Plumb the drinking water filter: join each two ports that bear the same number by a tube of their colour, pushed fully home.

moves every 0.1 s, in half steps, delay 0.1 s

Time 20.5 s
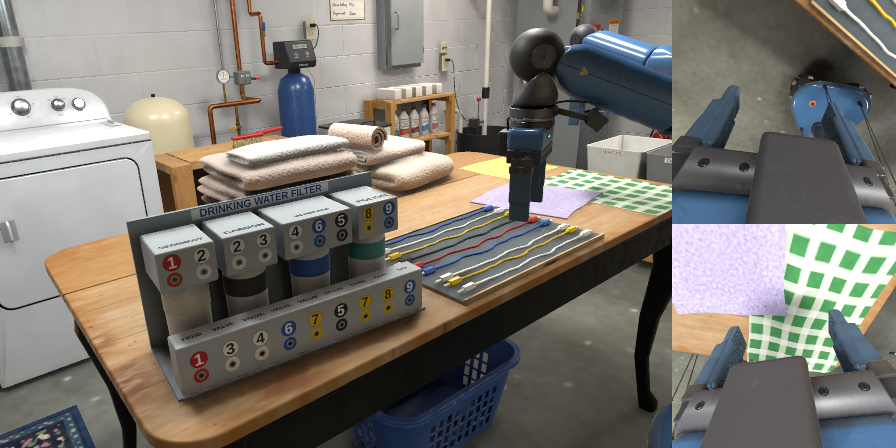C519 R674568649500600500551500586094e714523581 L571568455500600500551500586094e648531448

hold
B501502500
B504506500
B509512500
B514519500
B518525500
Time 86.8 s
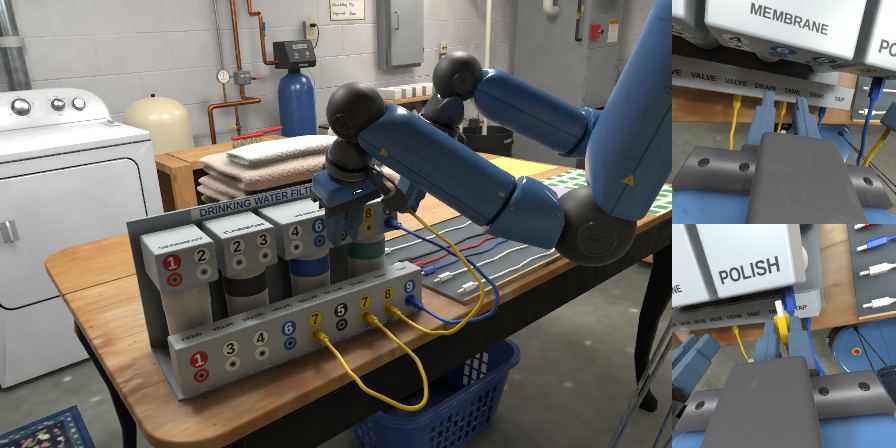C519 R524571471463592511582527550014e621545472 L495572453486589543585488552022e572556406

L443474561480502502500
R500502500498500501500 L461494553485500497500
L477506536490500499500
L489508518
L498502504500500500500
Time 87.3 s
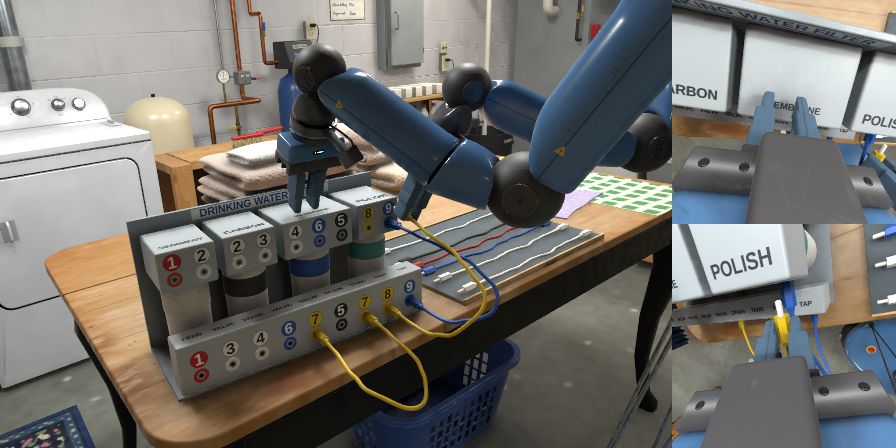C519 R525574470458591505581534548014e624547473 L481565466482594530586500552022e556547418

hold
hold
hold
hold
L500500500
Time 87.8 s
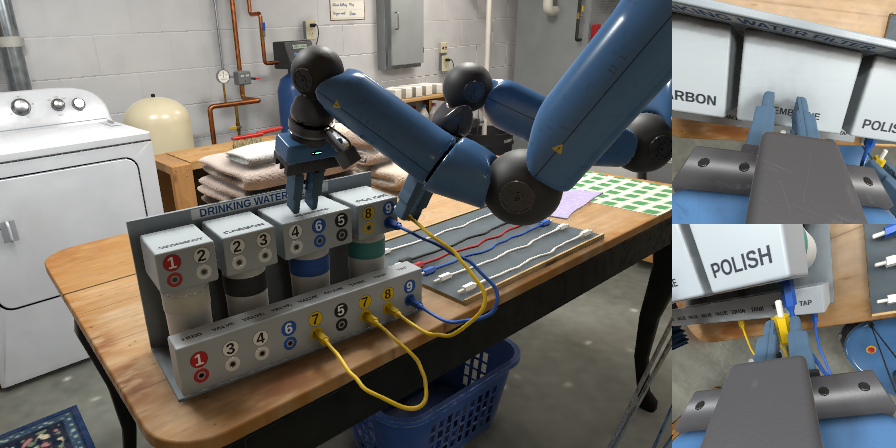C519 R525573470458591506581534549014e624547473 L481565466482593531586500552022e556547418

hold
R501498497
hold
hold
hold
R489508493494498497500
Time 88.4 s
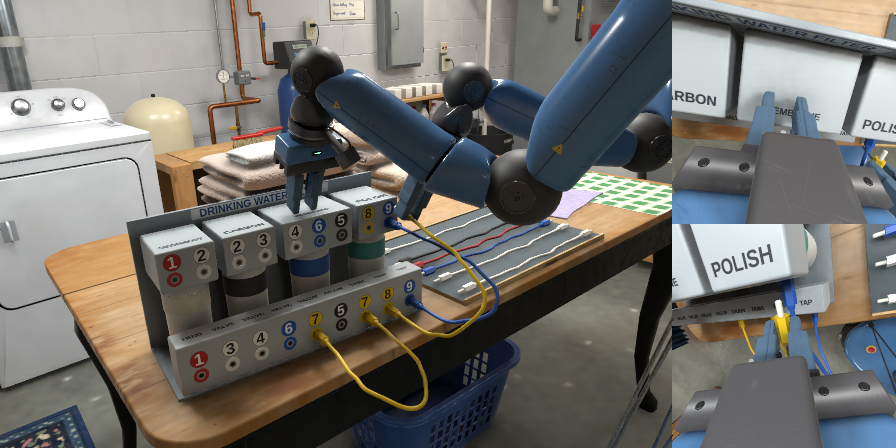C519 R525573470458591506581534549014e624547473 L481565466482593531586500552022e556547418

R475520485489494493500
R463528480485492490500
R456530477482492489500
R469522483487494494500
R487510494494498497500
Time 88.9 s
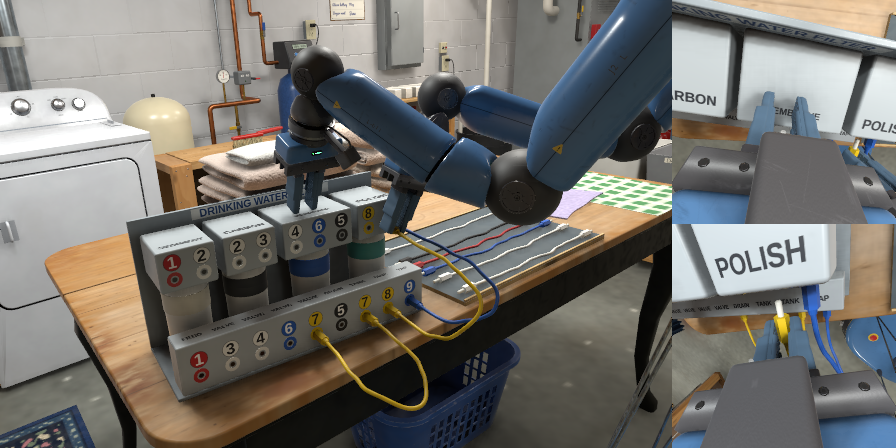C519 R517579465465593494580533549014e616541474 L481565466482593531586500552022e556547418

R493502504497500499500
R492498514
R490498519
R488498519
R488500519
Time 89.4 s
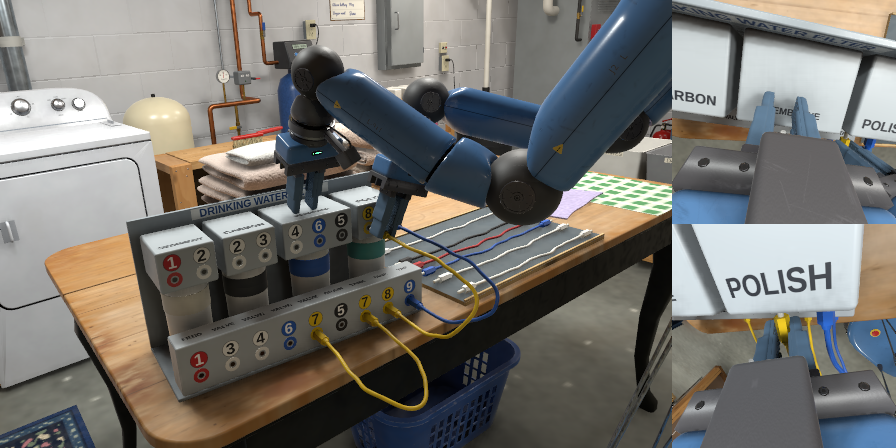C519 R514580467466594491580534549014e613539475 L481565466482593531586500552022e556547418

R489500518501500502500
R492500514
R494498510
hold
hold
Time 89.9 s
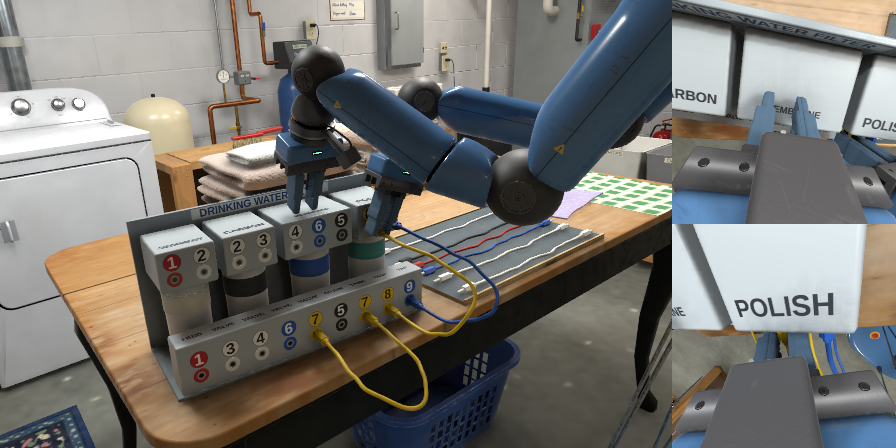C519 R512580470466594490580534549014e611537476 L481565466482593531586500552022e556547418

R492498514502502503500 L502514499497500499500
R489498520 L504526495496498498500
R485496525504504502500 L502522496
R481496532
hold
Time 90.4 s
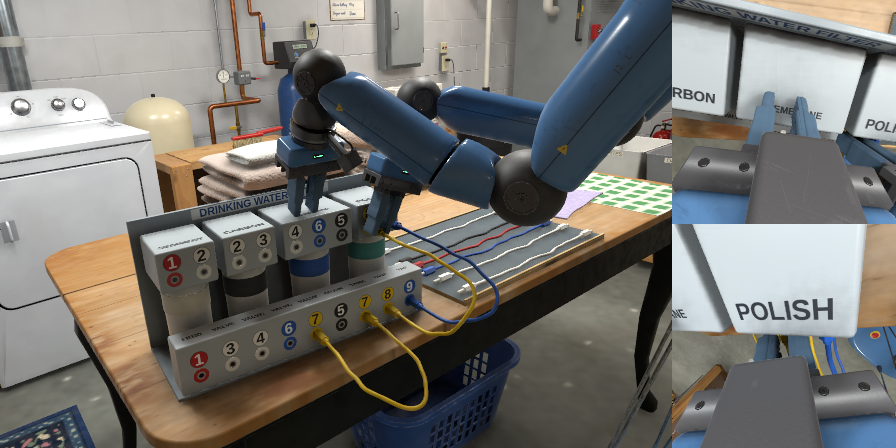C519 R512580470467594489580534549014e610536477 L482566466481593530585500553022e557548418

R485496525506504506500
hold
R486496524
hold
R485496525
hold
R489498518504502502500
R495498507503502501500
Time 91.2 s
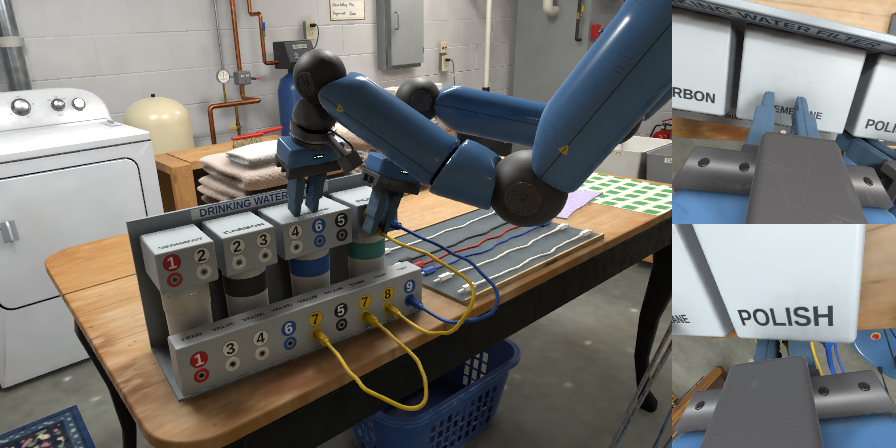C519 R511580471466593490580534549014e610536477 L482566466481593531585500553022e557548418

R500500500500500500500
R503502494
R505502493
L503520501
hold
